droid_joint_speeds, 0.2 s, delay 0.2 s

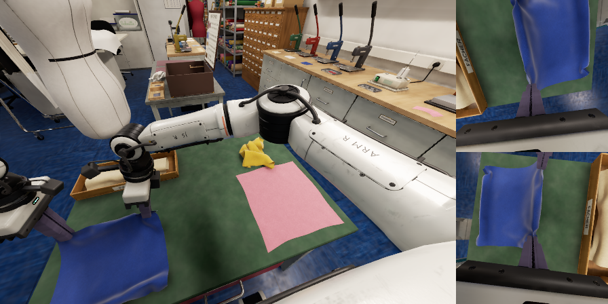R joints 93 -6 -104 72 -76 66 -14, 426 149 847, -6 22 -97, 100 -1 -6, 3. L joints 110 62 -124 104 -85 77 129, 425 358 846, -6 7 -100, -100 1 6, 2. Torso joints 323. Base. Head -17 43. Camera 149 -25 1298, 70 -22 -68, -30 -95 0

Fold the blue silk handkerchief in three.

[-0.16, -0.07, -0.07, -0.29, -0.07, -0.09, -0.20, 0.96, -0.21, -0.11, 0.01, -0.23, -0.06, -0.26, -0.07, 1.00, 0.000, 0.000, 0.000, 0.00, 0.00, 0.00]
